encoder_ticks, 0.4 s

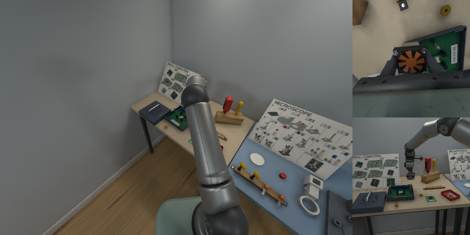R joints -12 56 -33 68 29 64 128, 690 -62 116, 0 0 -100, -51 86 0, 59. Torso joints 587. Head -5 46. Camera 13 144 740, 69 -6 -72, -8 -100 0
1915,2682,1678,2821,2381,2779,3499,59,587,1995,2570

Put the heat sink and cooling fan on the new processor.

1849,2688,1704,2781,2361,2798,3493,49,587,1995,2570
